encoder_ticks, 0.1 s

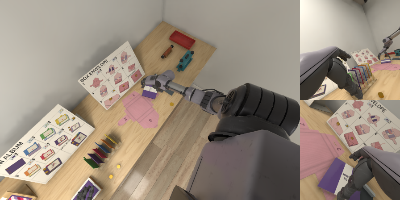R joints -4 27 73 47 -36 -30, 416 -458 857, 2 0 -100, 99 17 2, 96, tips 15 -14 122, 26 105 124, 5 109 124, -16 108 120, -40 103 102. L joints -18 33 85 132 -61 -94, 329 237 977, 24 -74 -62, -58 41 -71, 96, tips 15 12 123, 26 -105 124, 5 -106 125, -16 -106 122, -40 -102 103. Torso joints 760. Base. Camera 188 -50 1768, 18 -33 -93, -87 -49 0
1998,2357,2884,2588,1643,1712,96,15,-14,122,26,105,124,5,109,124,-16,108,120,-40,103,102,1846,2423,3010,3550,1354,980,96,15,12,123,26,-105,124,5,-106,125,-16,-106,122,-40,-102,103,760,0,0,2048

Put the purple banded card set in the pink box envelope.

2025,2374,2824,2687,1644,1598,96,15,-17,120,27,113,121,5,112,122,-17,111,119,-41,106,100,1846,2422,3010,3549,1354,980,96,15,12,123,26,-105,124,5,-106,125,-16,-106,122,-40,-102,103,760,0,0,2048
